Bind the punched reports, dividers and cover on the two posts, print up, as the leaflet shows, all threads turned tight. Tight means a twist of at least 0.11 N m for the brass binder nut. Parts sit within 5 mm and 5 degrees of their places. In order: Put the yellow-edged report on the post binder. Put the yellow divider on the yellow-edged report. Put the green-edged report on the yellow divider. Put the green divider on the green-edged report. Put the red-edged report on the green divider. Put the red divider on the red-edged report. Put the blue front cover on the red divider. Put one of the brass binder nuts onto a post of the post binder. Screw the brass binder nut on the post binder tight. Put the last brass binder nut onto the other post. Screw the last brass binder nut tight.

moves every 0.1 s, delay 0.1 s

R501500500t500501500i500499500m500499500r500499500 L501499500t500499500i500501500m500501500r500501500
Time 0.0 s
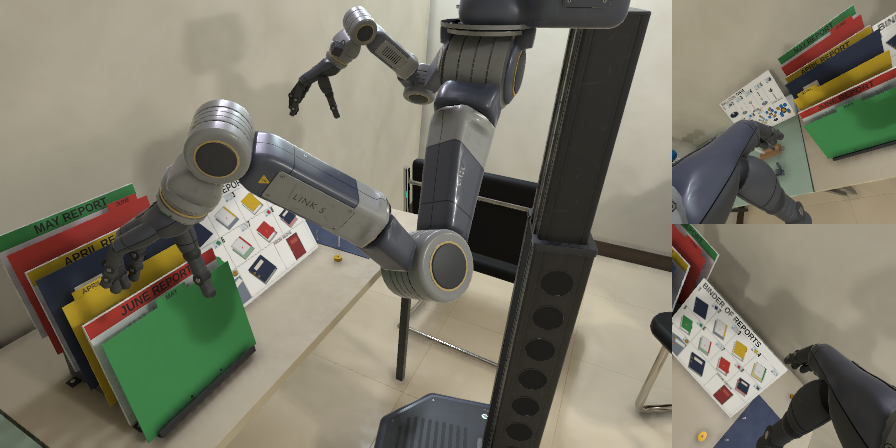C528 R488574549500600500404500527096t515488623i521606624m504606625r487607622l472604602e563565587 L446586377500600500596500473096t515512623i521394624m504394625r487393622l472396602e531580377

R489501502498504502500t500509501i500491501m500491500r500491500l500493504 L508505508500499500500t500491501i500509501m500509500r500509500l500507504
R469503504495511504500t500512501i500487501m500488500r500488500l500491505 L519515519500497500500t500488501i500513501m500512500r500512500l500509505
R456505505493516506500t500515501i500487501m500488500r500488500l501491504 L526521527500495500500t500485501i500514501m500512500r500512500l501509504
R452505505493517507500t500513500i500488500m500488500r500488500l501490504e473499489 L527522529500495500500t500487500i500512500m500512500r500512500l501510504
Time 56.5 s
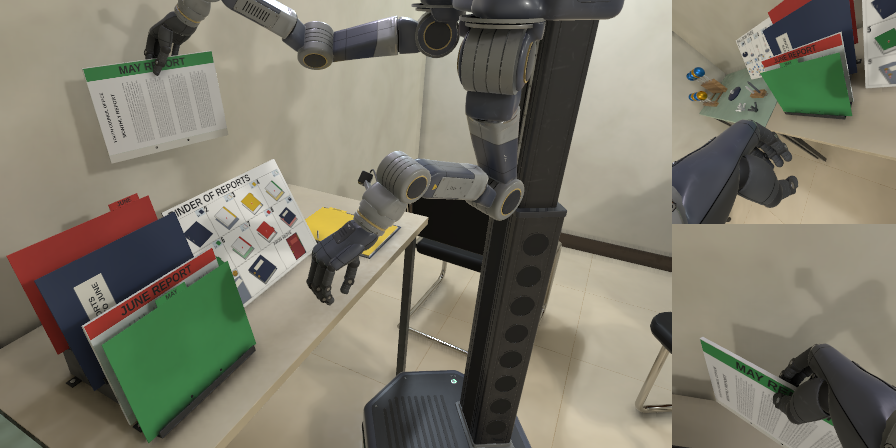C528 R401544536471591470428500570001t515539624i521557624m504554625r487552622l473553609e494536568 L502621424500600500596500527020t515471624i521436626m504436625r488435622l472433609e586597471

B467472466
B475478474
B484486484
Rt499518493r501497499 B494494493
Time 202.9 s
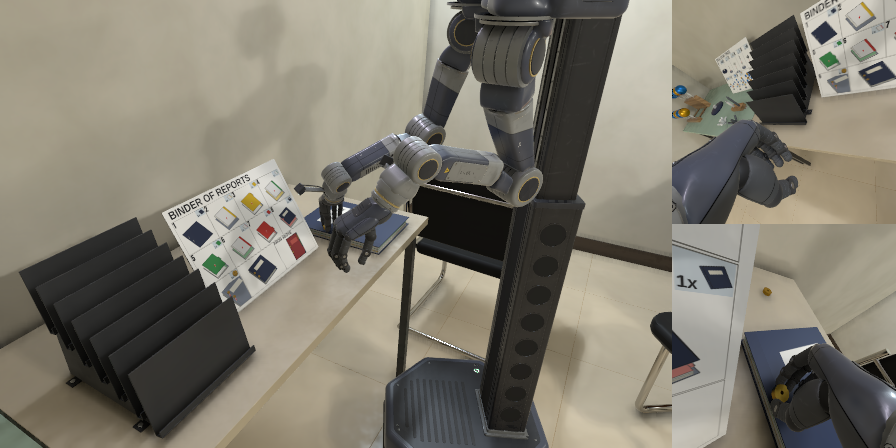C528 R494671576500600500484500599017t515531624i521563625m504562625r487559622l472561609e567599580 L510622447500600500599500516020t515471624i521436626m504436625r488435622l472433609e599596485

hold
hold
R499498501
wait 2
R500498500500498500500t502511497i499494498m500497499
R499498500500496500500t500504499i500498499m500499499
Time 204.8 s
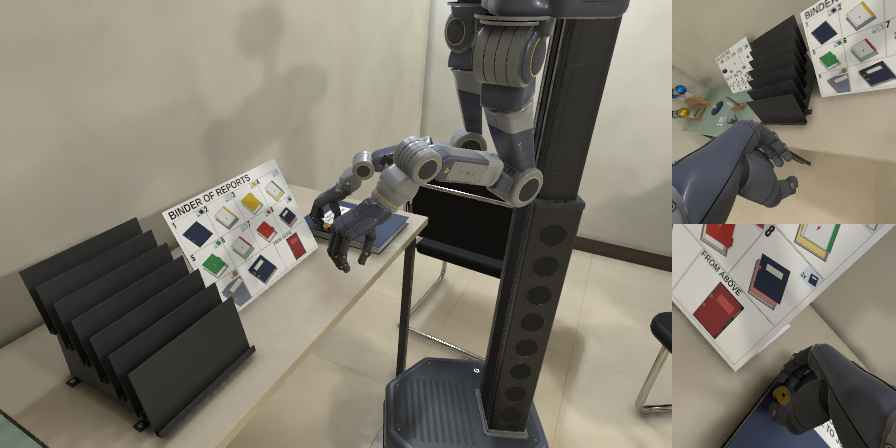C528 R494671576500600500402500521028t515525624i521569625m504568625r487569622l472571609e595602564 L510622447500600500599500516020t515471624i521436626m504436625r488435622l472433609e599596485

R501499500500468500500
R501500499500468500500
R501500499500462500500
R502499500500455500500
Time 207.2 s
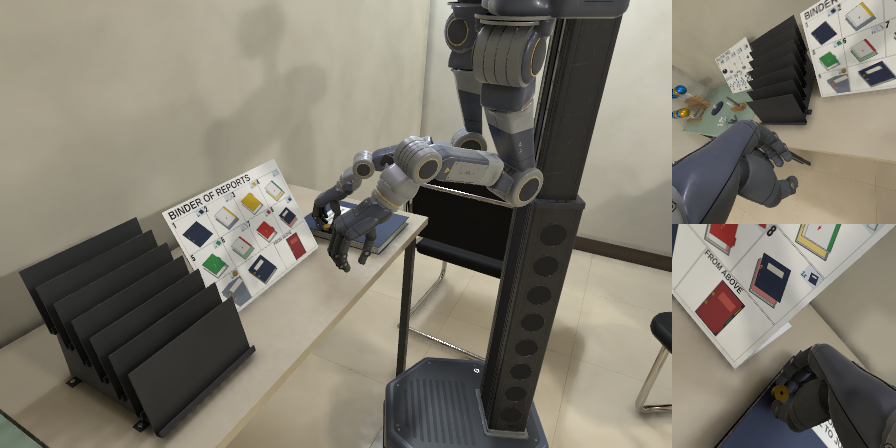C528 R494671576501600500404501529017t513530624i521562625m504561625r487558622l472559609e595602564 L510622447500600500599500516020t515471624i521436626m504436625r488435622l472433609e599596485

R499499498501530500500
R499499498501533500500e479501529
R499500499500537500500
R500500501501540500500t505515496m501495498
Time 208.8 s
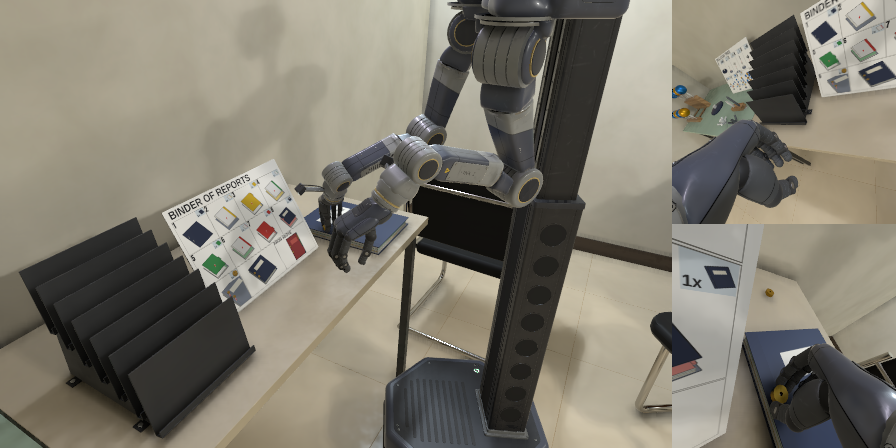C528 R494671576500600500481500598020t514527624i521563625m504561625r487558622l472560609e568599580 L510622447500600500599500516020t515471624i521436626m504436625r488435622l472433609e599597485

R499500499500472500500t501497500i500504500m500504500r500505500l500505500
R502501499500457500500m500503500r500503500l500503500
R503499498500456501500m500503500r500503500l500503500
R502498498500461501500i500501500m500503500r500507500l500507500
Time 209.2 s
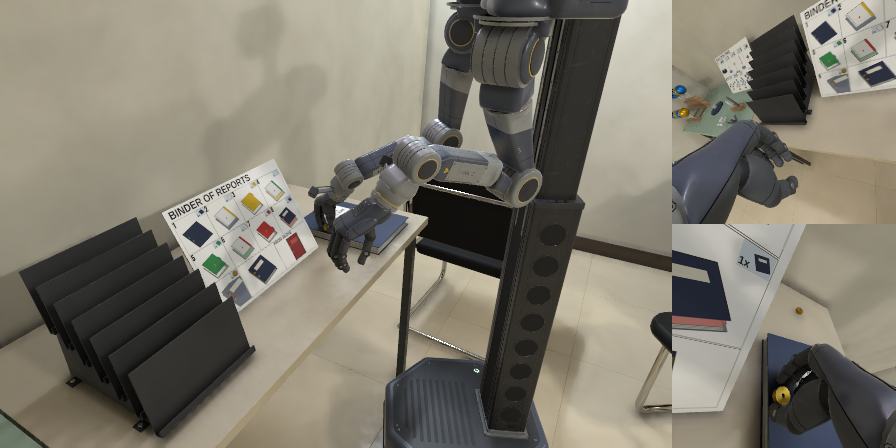C528 R493672576501600499434501575027t515524624i521567625m504566625r487563622l472565609e585602576 L510622447500600500599500516020t515471624i521436626m504436625r488435622l472433609e599597485

R501499499501464501500r500506500
R501500499501467501500i500501500
R501499500500469500500
R502499501500470500500t500501500
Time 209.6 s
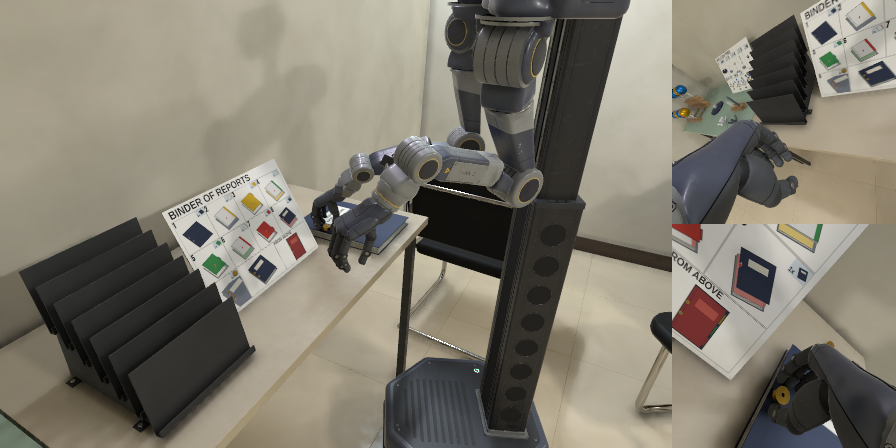C528 R493671575501600500408501539029t515524624i521568625m504569625r487569622l472572609e594603567 L510622447500600500599500516020t515471624i521436626m504436625r488435622l472433609e599597485

R502499501500470501500
R503500500501469500500
R502500500501468500500
R501500500500466500500
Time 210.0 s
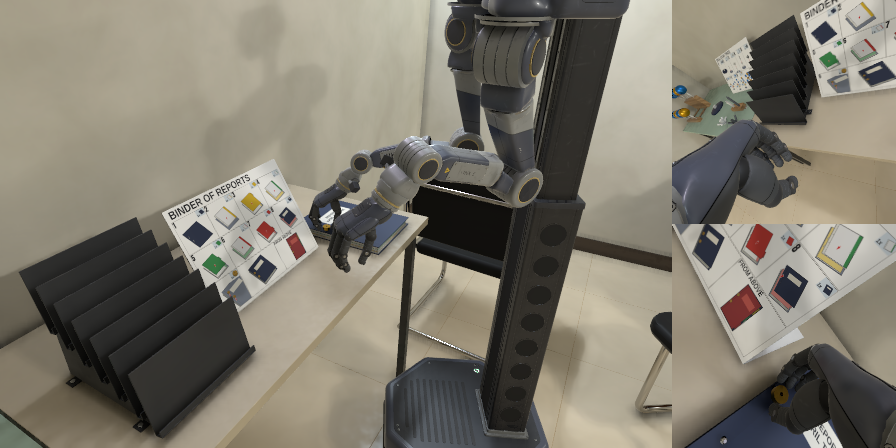C528 R494671576501600501401501489028t515525624i521568625m504569625r487569622l472572609e593603566 L510622447500600500599500516020t515471624i521436626m504436625r488435622l472433609e599597485

R501499500499459500500e484499532
R502499500499452501500
R503500501500448501500
R502499500500450500500t500504500i500497500m500496500r500495500l500496500
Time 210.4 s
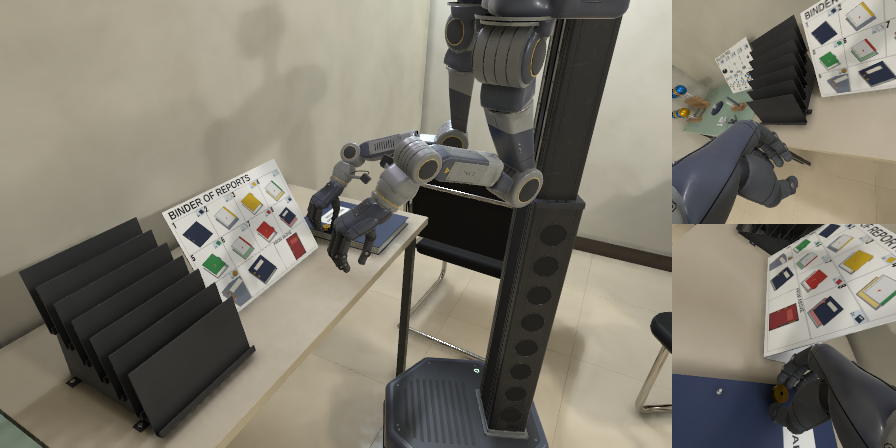C528 R494672576500600500430500429028t515525624i521568625m504569625r487569622l472572609e583601583 L510622447500600500599500516020t515471624i521436626m504436625r488435622l472433609e599597485

R501498500500467500500t500505500i500496500m500495500l500495500
R501499499499485500500t500505500i500496500m500495500r500495500l501494500
R502500498500493500500t500504500i500496500m500496500r500496500l501496500e493495510
R501499499500496500500t500502499i500499500m499500500r500496500l500495500
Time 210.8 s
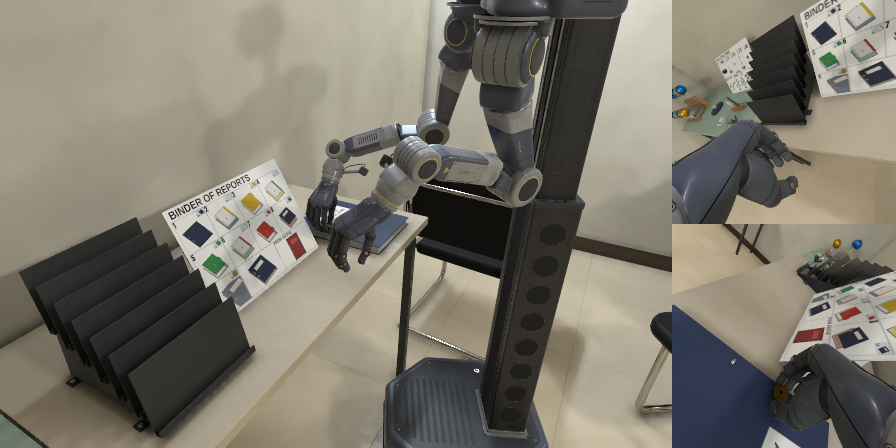C528 R494671576499600500457500410020t515529625i521565625m504563625r487563622l473565610e575597592 L510622447500600500599500516020t515471624i521436626m504436625r488435622l472433609e599596485

R501500499500503500500t501509497i500497499m500499499
R501500499500512500500t502515495i500494498m500498499
R501499499500522500500t502516495i500493498m500497499
R501499498500531500500t502516496i499492498m500496499r500499500l500499500
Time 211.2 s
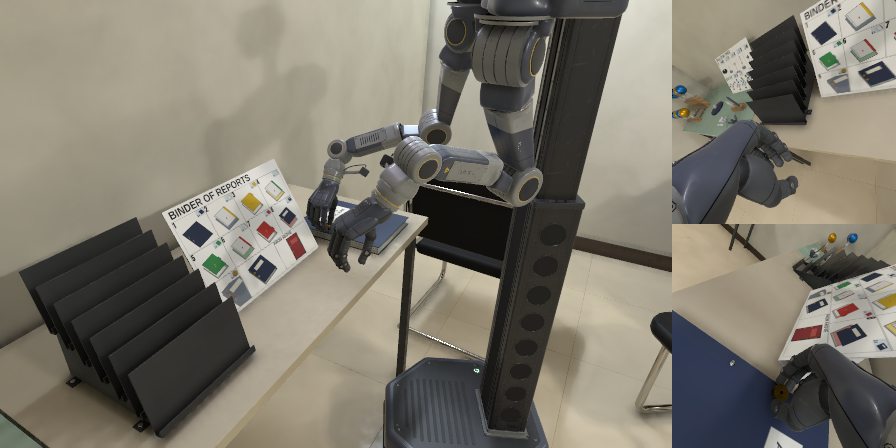C528 R494671576500600500447500415017t514531624i521564625m504562625r487561622l472562609e577598591 L510622447500600500599500516020t515471624i521436626m504436625r488435622l472433609e599596485

R500499498500540500500
R499499498500546500500r500499500
R499499498500544500500t503515495
R499499498501540500500
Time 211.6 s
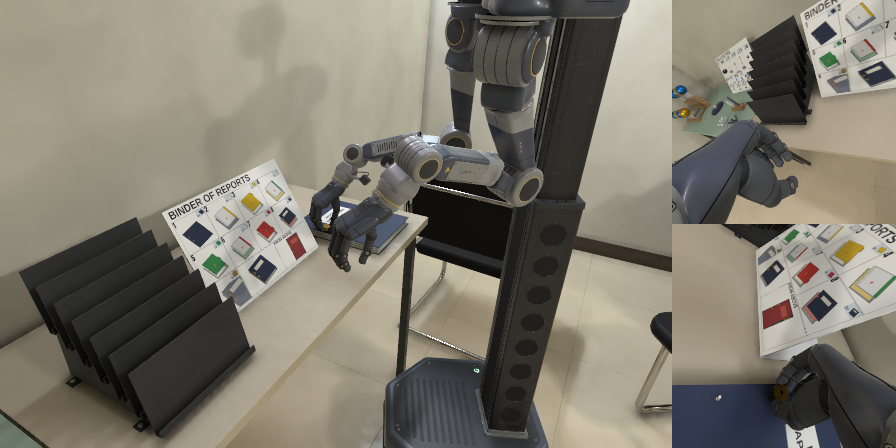C528 R494671576500600500406500467017t514531624i521564625m504562625r487560622l472561609e591603571 L510622447500600500599500516020t515471624i521436626m504436625r488435622l472433609e599596485

R499499499501537500500
R499499499500534501500
R499499499500531501500
R498499499501530500500
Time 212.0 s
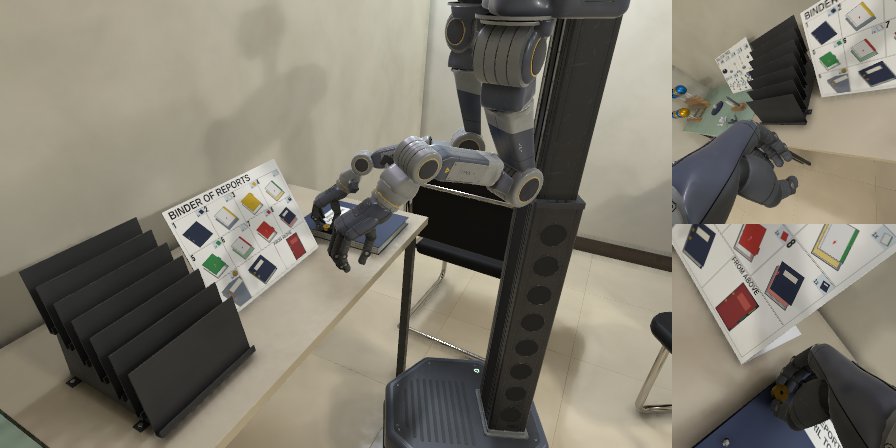C528 R494671576501600500401501517016t514531624i521564625m504562625r487559622l472561609e595602564 L510622447500600500599500516020t515471624i521436626m504436625r488435622l472433609e599596485

R498499499501530500500
R498499499500530501500
R498499499500531501500
R498499500501535500500
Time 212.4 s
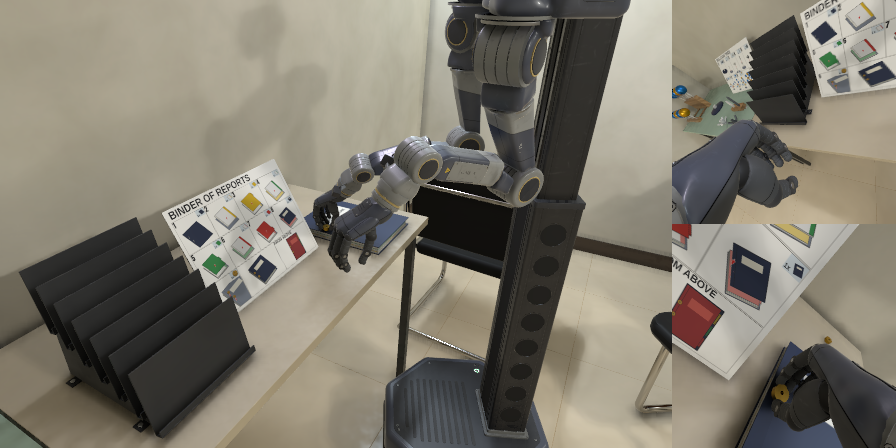C528 R494672576501600499415501553016t513531624i521563625m504562625r487559622l472561609e593603568 L510622447500600500599500516020t515471624i521436626m504436625r488435622l472433609e599596485

R498499501501539500500t505516496e459495539
R498499502501542501500
R497499502501546501500
R497498501500538500500
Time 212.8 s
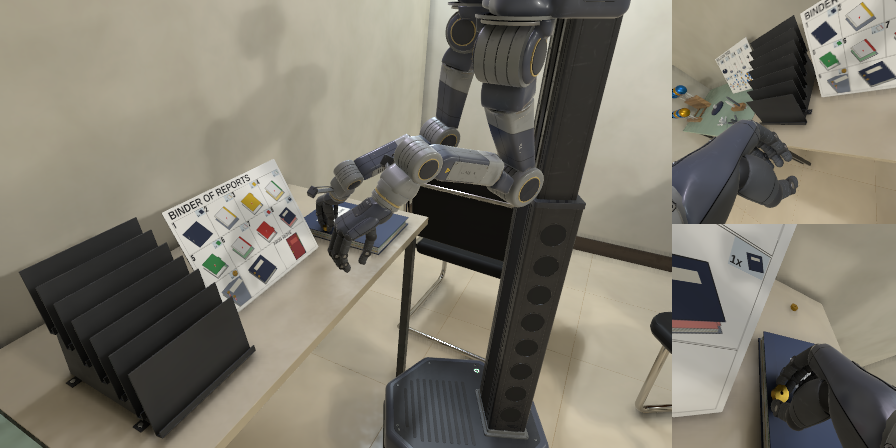C528 R494672576500600500460500591017t514531624i521563625m504561625r487559622l472561609e578601581 L510622447500600500599500516020t515471624i521436626m504436625r488435622l472433609e599596485

R497498500500519500500t504515495i500494498m500498499
Rt504513496
Rt504512497
Rt505513496
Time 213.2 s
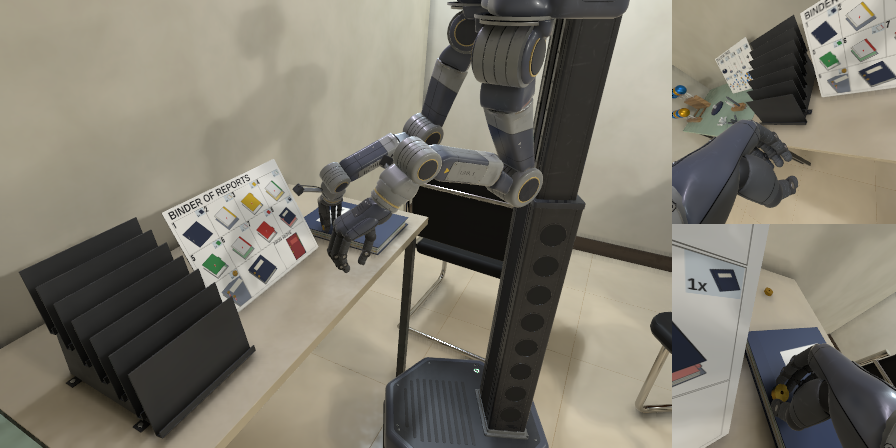C528 R493671576501600500484500599017t514531624i521564625m504562625r487559622l472561609e566598581 L510622447500600500599500516020t515471624i521436626m504436625r488435622l472433609e599596485

R499499501500499501500t502507498i500496499m500499499
R498499501500497501500t499500500i499500500m500501500
R498499501500496501500t499499500i500502500m500502500r500502500l500502500
R498499500500495501500t500498500i500503500m500503500r500503500l500503500
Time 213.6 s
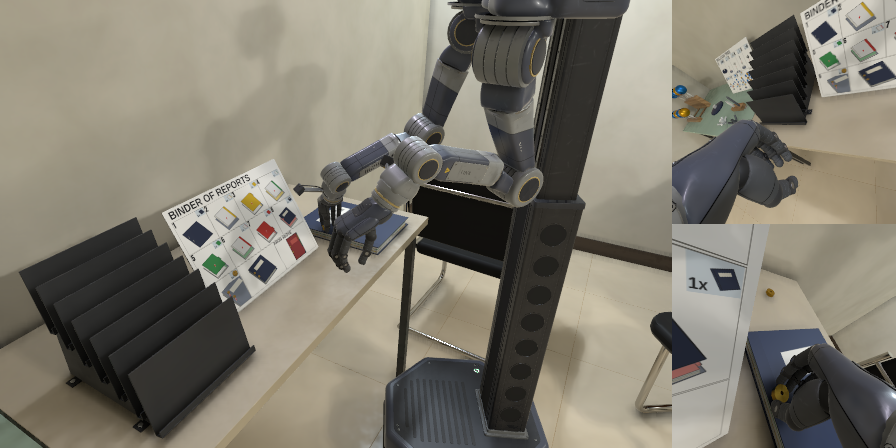C528 R493671576500600500481500598020t513529624i520565625m503563625r487560622l472562609e567598581 L510622447500600500599500516020t515471624i521436626m504436625r488435622l472433609e599596485

R500499501500485500500t501497500i500504500m500504500r500505500l500505500
R501500501500468500500i500502500m500504500l500504500e536508501
R503500499500458500500t501498499
R503499498500460501500m500501500
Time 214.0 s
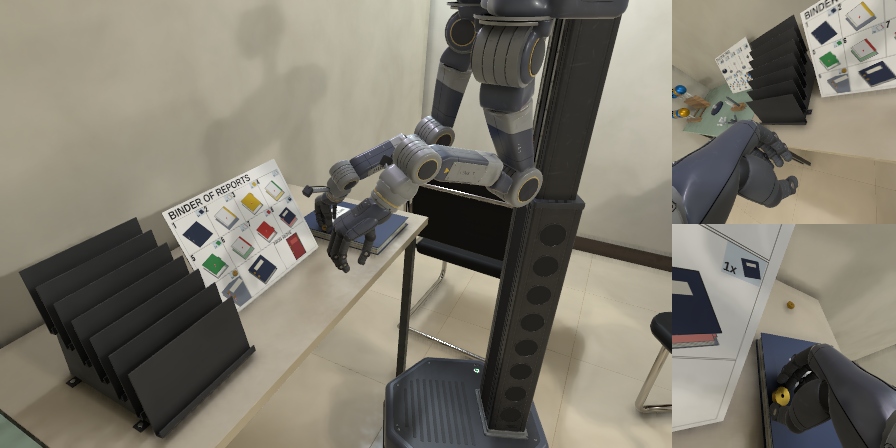C528 R493672576501600499450501587027t514526624i521568625m503567625r487564622l472566610e575600582 L510622447500600500599500516020t515471624i521436626m504436625r488435622l472433609e599596485

R502499498500463501500
R501499498500465501500t500499500r500505500l500505500
R500499499500468501500m500501500
R501499500501470501500t501499501i500501501
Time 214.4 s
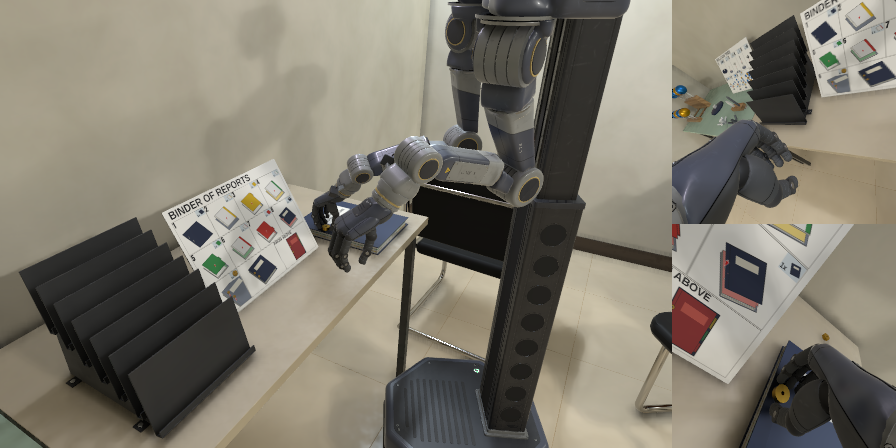C528 R493671576501600499412501548028t514525624i521568625m503568625r487567622l472569610e592603570 L510622447500600500599500516020t515471624i521436626m504436625r488435622l472433609e599596485

R502500501501470501500
R502499501501470500500
R502499501500469500500i500500499
R502500500500468500500
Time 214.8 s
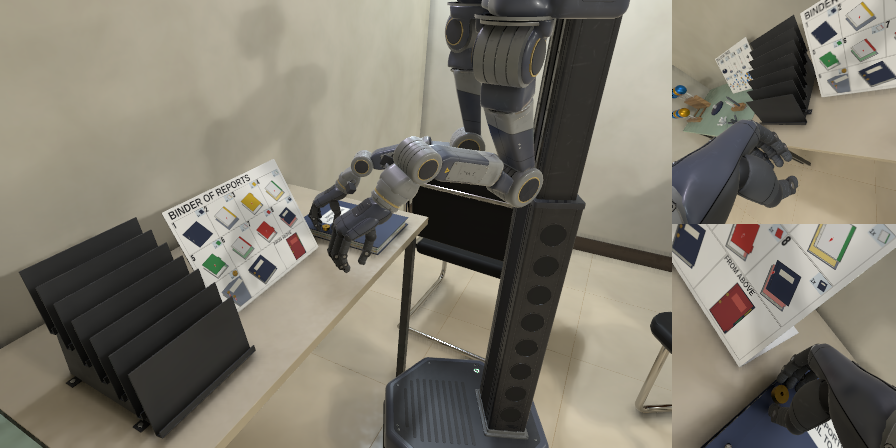C528 R494671576500600500400500500030t515524624i521569626m503569625r487570622l472571610e594603565 L510622447500600500599500516020t515471624i521436626m504436625r488435622l472433609e599596485

R502500499500465500500
R502500499500457500500
R502499500500450501500e476494553
R502499500499446500500
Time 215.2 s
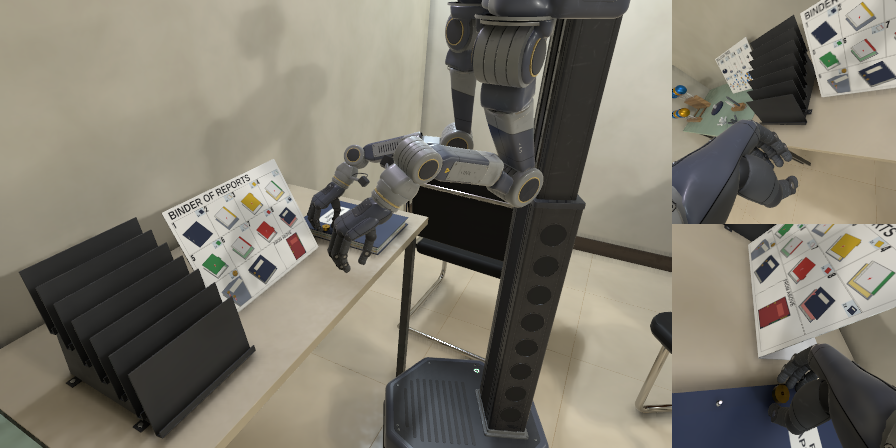C528 R494671575500600501419500441030t515524624i521569625m503569625r487570622l472572610e586602580 L510622447500600500599500516020t515471624i521436626m504436625r488435622l472433609e599596485

R503500502499452500500t500506500i500496501m501496501r500495500l500495500
R501499501499470500500
R501499499500487500500t500505500i500495500m500495500r500494500l500494500
R502499499500494500500m500499499
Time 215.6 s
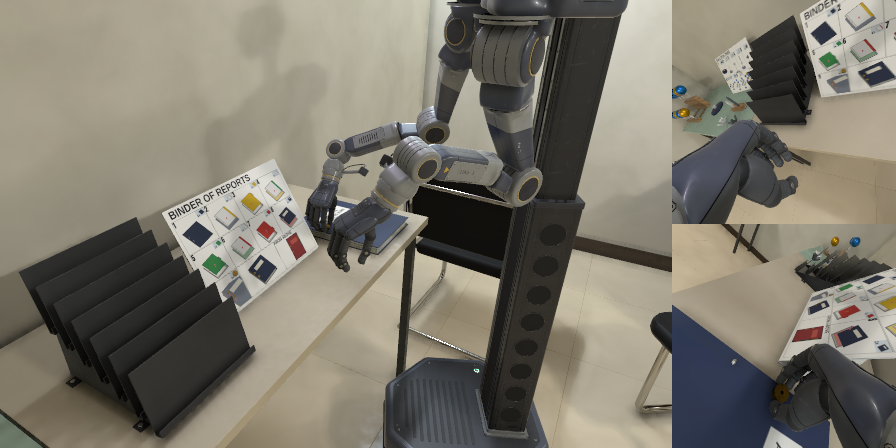C528 R494671576500600500455500411022t515529625i521566626m504565626r487565622l472567610e576597593 L510622447500600500599500516020t515471624i521436626m504436625r488435622l472433609e599596485

R502499499500498500500t500507498i500495498m500498499r500495500l500495500
R501499499500505500500t501512496i500493498m500497499
R500499499500514500500t501512496
R500499499500524500500t502512497m500496499r500498500l501499500
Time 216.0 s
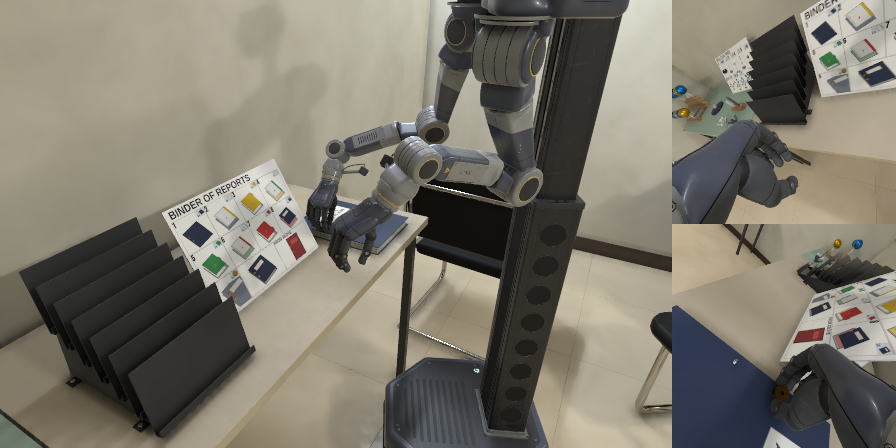C528 R494671576500600500452500412018t515531624i521563625m504564625r487560622l472562610e575597594 L510622447500600500599500516020t515471624i521436626m504436625r488435622l472433609e599596485

R500499499500533500500t502514496i500493498
R500499499501541500500t502515496i499492498
R500499499501545500500t502515495m500496498
R499499499501544500500t502516495i499491497m501495498l500499500
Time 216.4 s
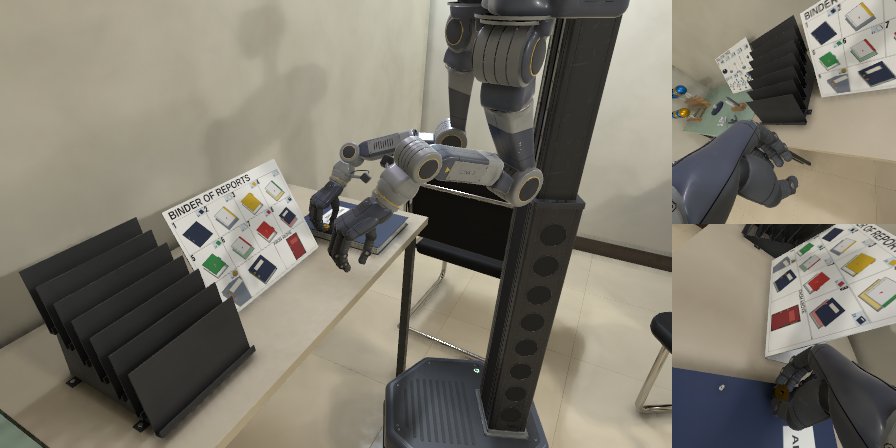C528 R494671576500600500410500456017t515532624i521564625m504564625r487559622l473561610e589602575 L510622447500600500599500516020t515471624i521436626m504436625r488435622l472433609e599596485

R499499499500541500500
R499499500500536500500
R499499500501532500500
R499499500501530500500
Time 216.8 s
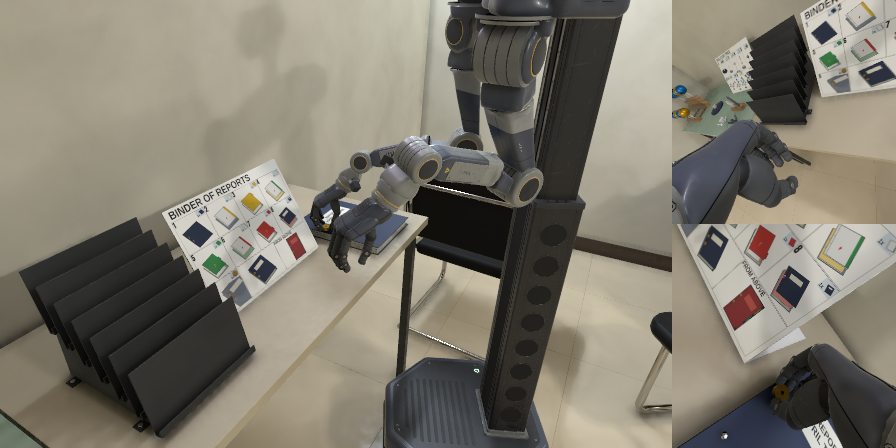C528 R494672576501600499400501504017t515532624i521563625m504563625r487558622l473560610e594603566 L510622447500600500599500516020t515471624i521436626m504436625r488435622l472433609e599596485

R499499500501529501500
R499499500501529500500
R499499500501530500500
R499499500501531500500e482500534
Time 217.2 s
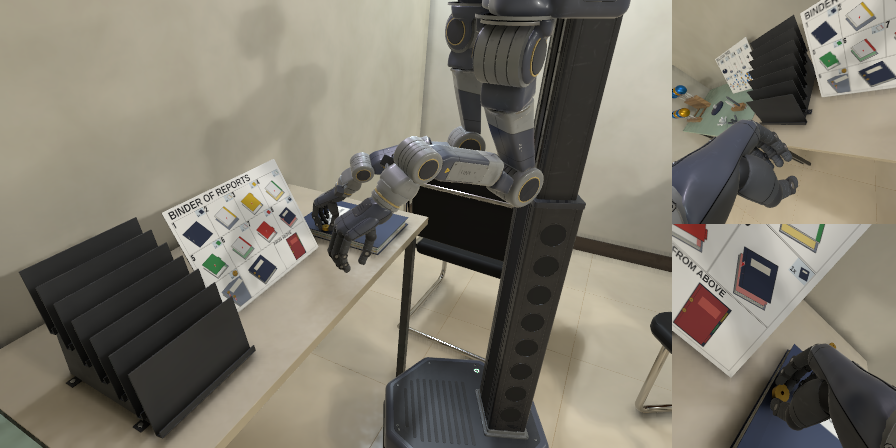C528 R494672576501600500411501546016t515532624i521563625m504563625r487558622l473560610e594603566 L510622447500600500599500516020t515471624i521436626m504436625r488435622l472433609e599596485

R499500501500534500500
R499500502500538500500
R499499502501543500500
R498499503501546500500
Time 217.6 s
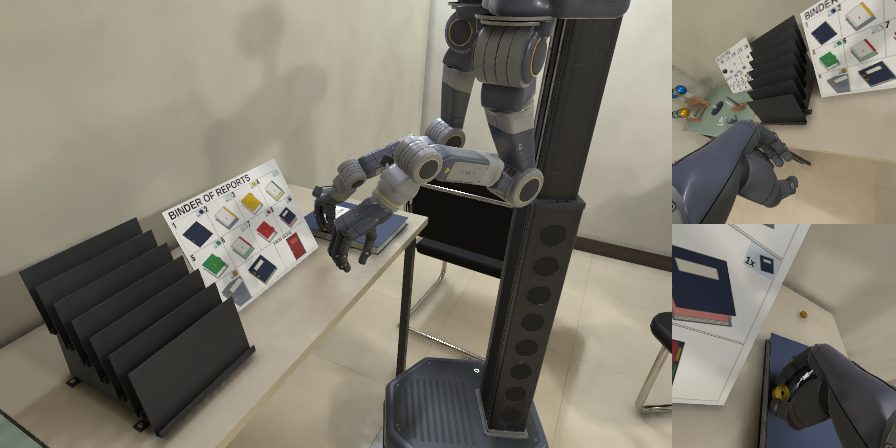C528 R493672576500600499455501589016t515532624i521563625m504563625r487558622l473560610e576601582 L510622447500600500599500516020t515471624i521436626m504436625r488435622l472433609e599597485

R498498502501534499500
R499498501501515499500
hold
hold
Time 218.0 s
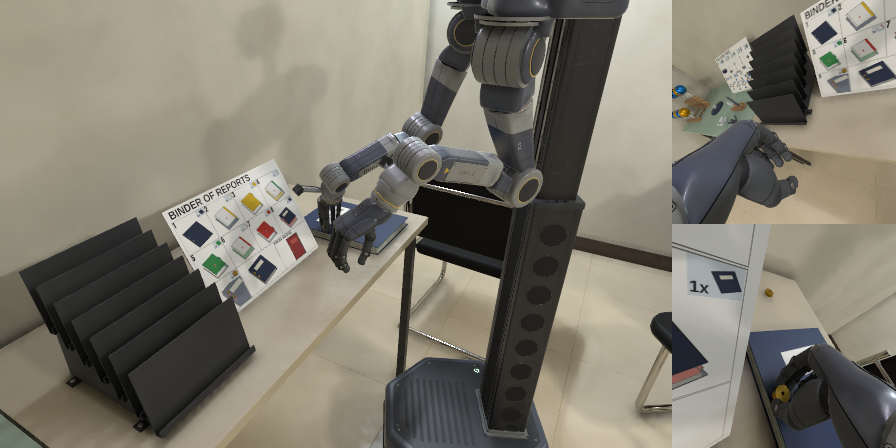C528 R493672576500600500484500599017t514531624i521562625m504563625r487558622l473560610e565598581 L510622447500600500599500516020t515471624i521436626m504436625r488435622l472433609e599596485

R500498501500498500500t503515496i500493499
R499498501500496500500t501507498i500497499m500498499
R500499501500495500500t499500500i500500499m500501500
R500499501500492500500t499498500i500502500m500502500r500502500l500502500
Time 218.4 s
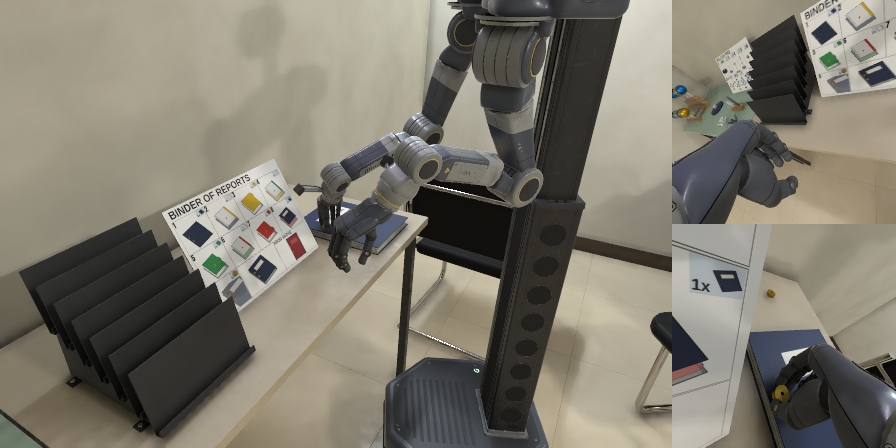C528 R493671576500600500481500598018t515531624i521563625m504564625r487558622l473560610e566598582 L510622447500600500599500516020t515471624i521436626m504436625r488435622l472433609e599596485

R501500501500477500500t500498500i500503500m500503500r500504500l500504500
R502501499500461500500t500497499i500505500m500504500r500505500l500505500
R503500498500457500500i500502500m500502500
R503498498500460500500m500501500
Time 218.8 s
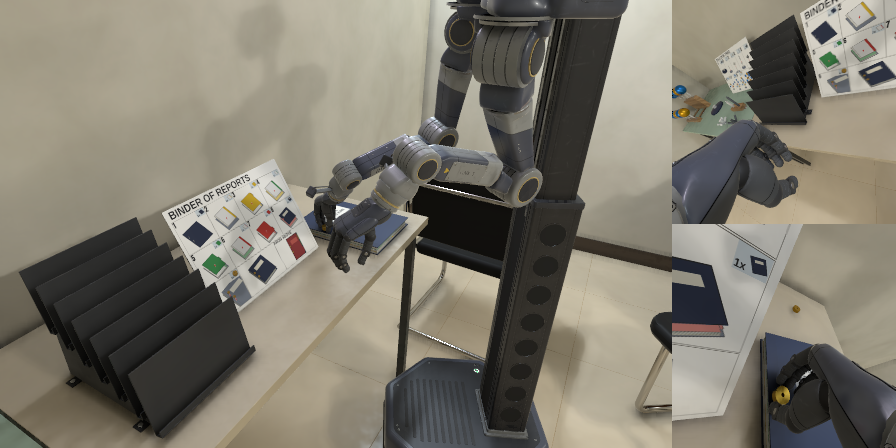C528 R493672576501600500437501578026t515526624i521567625m504568625r487563622l473565610e583602579 L510622447500600500599500516020t515471624i521436626m504436625r488435622l472433609e599596485

R502498498500463501500t500498500r500502500l500502500
R501499499500466501500i500501500r500506500l500506500
R501500500500469501500i500502500m500501500
R501500500501470501500
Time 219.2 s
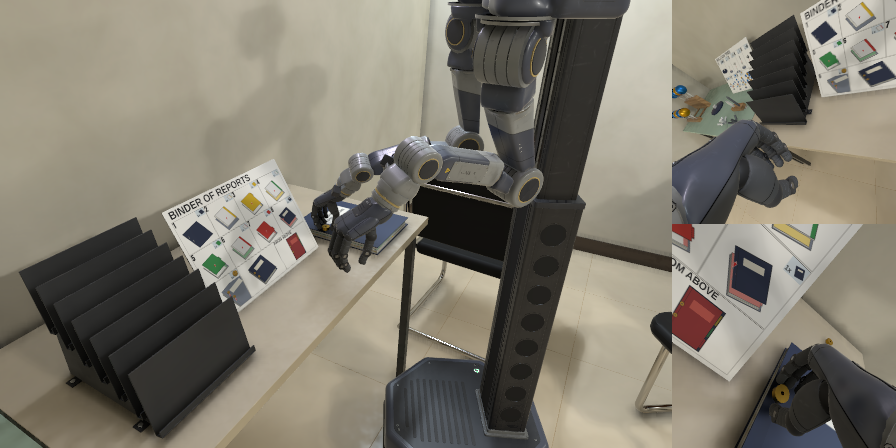C528 R493671576501600499407501537028t514525624i521567625m504568625r487568622l473570610e594603566 L510622447500600500599500516020t515471624i521436626m504436625r488435622l472433609e599597485

R502500500501470501500
R502499501500469500500
R502499501500468500500
R502499500500467500500
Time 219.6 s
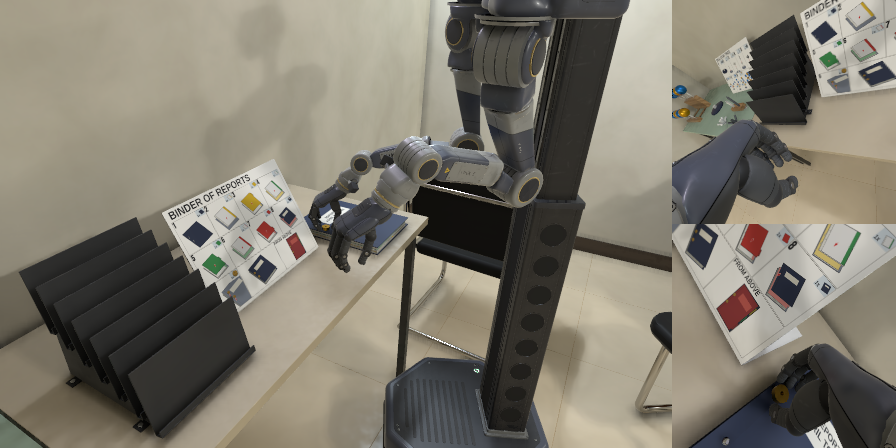C528 R493671576500600500400500498029t515524624i521568625m504569625r487570622l473571610e594603565 L510622447500600500599500516020t515471624i521436626m504436625r488435622l472433609e599597485

R502500499500462500500
R502500499500454501500
R502499500500449501500
R502499501500447500500t500501500m500499500r500498500l500499500
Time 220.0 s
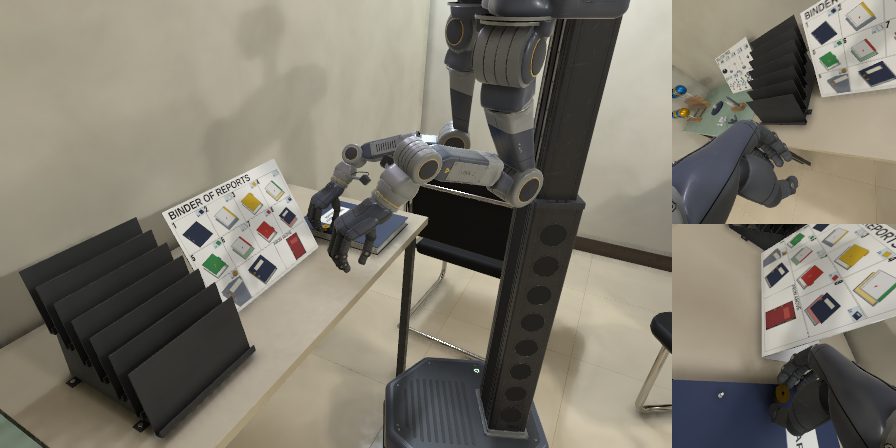C528 R494671576500600501426500433029t515524624i521568625m504569625r487570622l473571610e584601582 L510622447500600500599500516020t515471624i521436626m504436625r488435622l472433609e599597485

R501499501499461500500t500504500i500497500m500496500r500494500l500495500
R501499500499480500500
R502500498500492500500i500497500m500496500r500495500l500495500
R502499498501495500500t500503500i500497500m500496500l500497500
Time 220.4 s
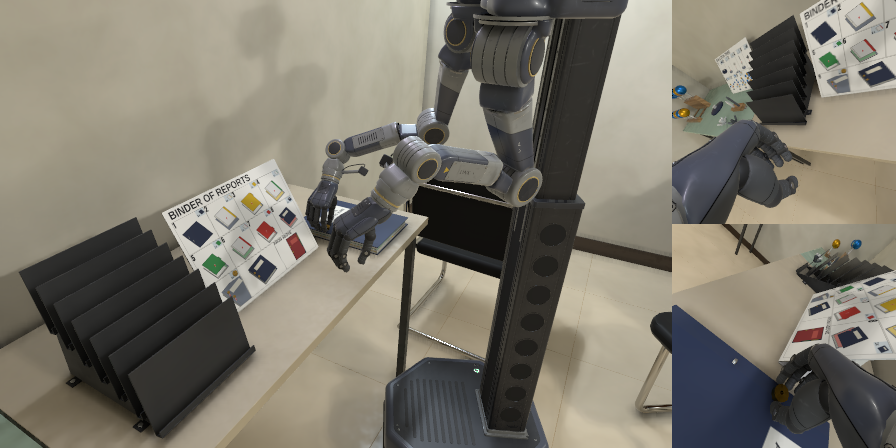C528 R494671576499600500456499410023t515528624i521566625m504565625r487564622l473567610e575598592 L510622447500600500599500516020t515471624i521436626m504436625r488435622l472433609e599596485

R502499499500501499500i500497500
R500499500500509499500t500503500i500497500m500501500
R500500500500519500500t501503499i499500500m500499499r500497500l500497500
R501500500500529501500t501509498i499497499m500496499
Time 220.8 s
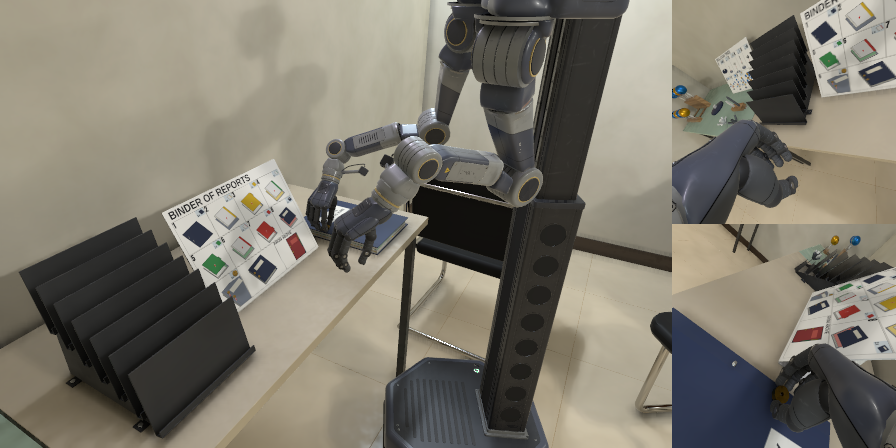C528 R494671576500600500449500414019t515529624i521563625m504564625r487562622l473564610e576598592 L510622447500600500599500516020t515471624i521436626m504436625r488435622l472433609e599596485

R501500499500538500500t502512497i499495499
R500500499500544500500t501509498
R500499499501544500500t501510497i500493498m500495498r500499500l500498500
R500499499501541500500t501512497i500493498m500494498
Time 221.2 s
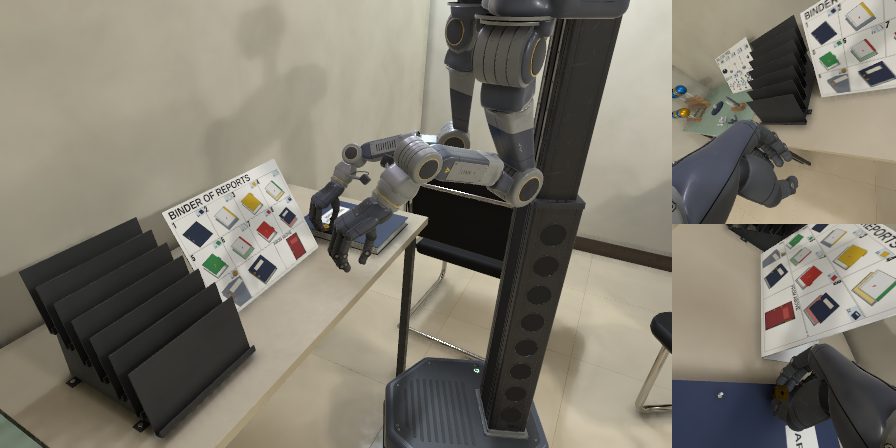C528 R494671576500600500410500456017t515531624i521563625m504564626r487559622l473562610e588602577 L510622447500600500599500516020t515471624i521436626m504436625r488435622l472433609e599596485

R499500500500538500500t501514496i500492497
R500500500500534500500
R500500500501531500500t501515495i499491497m501493498r500498500l500499500
R500500500500530500500
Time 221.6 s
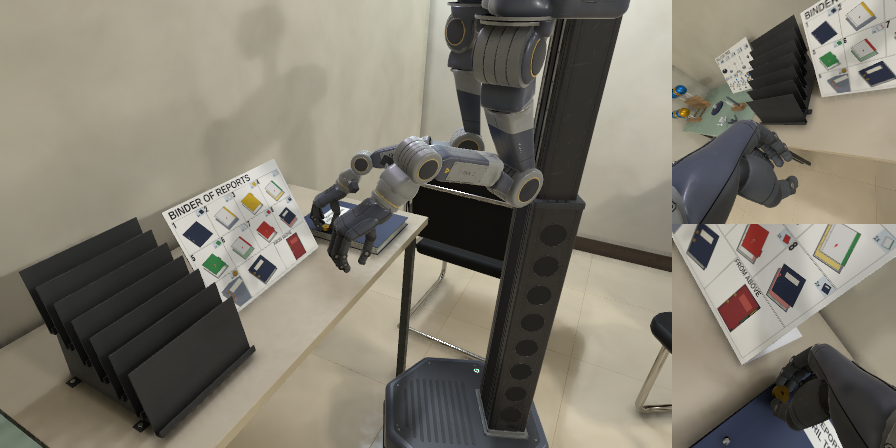C528 R494671576500600500400500509016t515532624i521562625m503563625r487559622l473560610e594603565 L510622447500600500599500516020t515471624i521436626m504436625r488435622l472433609e599597485

R500500500500530500500
R500500500500530500500
R500500500500531500500
R500500501500534500500e475499536
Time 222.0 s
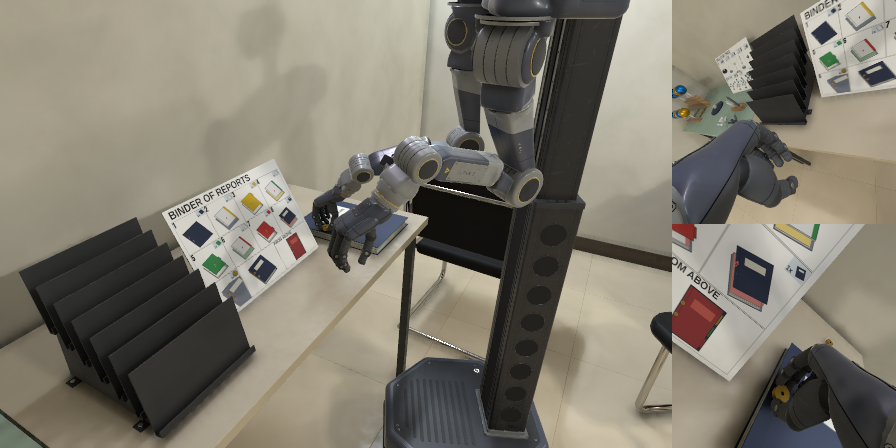C528 R493671576500600500414500551016t515531624i521562625m504563626r487557622l473559610e593603568 L510622447500600500599500516020t515471624i521436626m504436625r488435622l472433609e599597485

R500500502500538500500
R500500502500542500500
R499500502500545500500
R499499502500540500500t501516495i500493498
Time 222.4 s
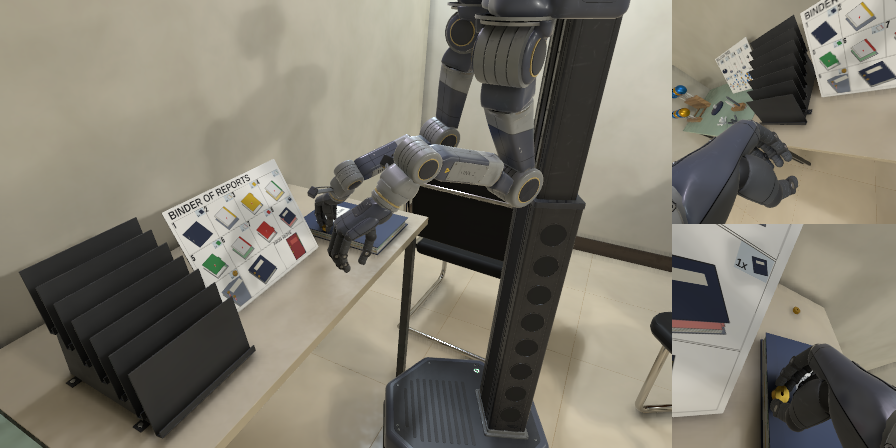C528 R493672576500600501457499590016t515531624i521561625m504562626r487557622l473559610e578601581 L510622447500600500599500516020t515471624i521436626m504436625r488435622l472433609e599597485

R500499501499523500500
R500499500499508500500
hold
hold
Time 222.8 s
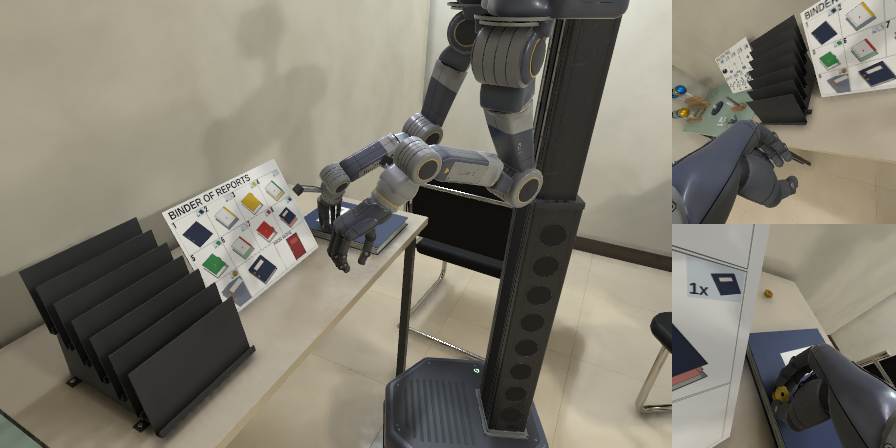C528 R493671576500600501484499599016t514531624i521561625m504563626r487557622l473559610e565598581 L510622447500600500599500516020t515471624i521436626m504436625r488435622l472433609e599597485

R500499501499498500500t501510497i500496499m500496498
R500499500499496500500t500502500i500499500m500499500
R501499499500495500500t500499500i500501500m500501500r500501500l500501500
R501500499500492500500t500498500i500503500m500503500r500503500l500503500
